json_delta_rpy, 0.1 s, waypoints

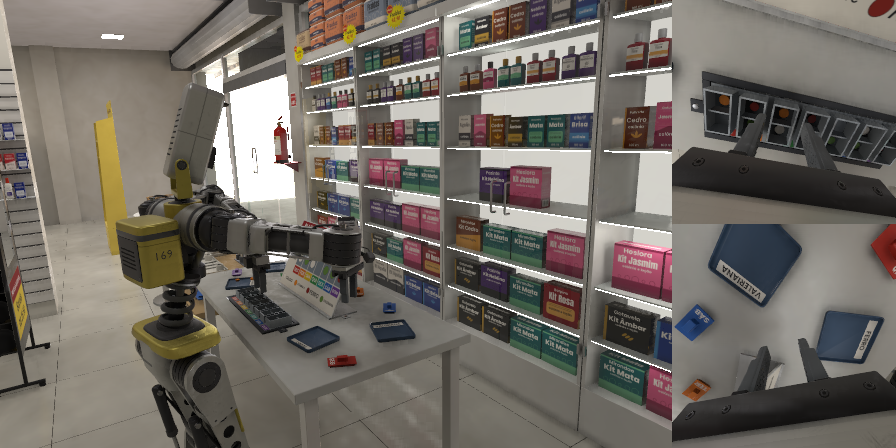R 379 -301 101, 0 0 -100, -97 -25 0, 40. L 319 73 64, 0 0 -100, -26 -97 0, 50. Base. Camera -534 -1210 589, 68 71 -20, 71 -70 -5

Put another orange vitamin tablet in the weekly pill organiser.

{"right": {"position": {"x": 0.1, "y": 0.0, "z": 0.0}, "rotation": {"roll": 0.0, "pitch": 0.1, "yaw": 0.4}}, "left": {"position": {"x": 5.4, "y": 18.7, "z": 1.0}, "rotation": {"roll": -0.1, "pitch": 0.1, "yaw": 0.0}, "grip": 0.25}, "base": {"forward": 0.1, "left": 0.0, "turn_left": 0.0}}
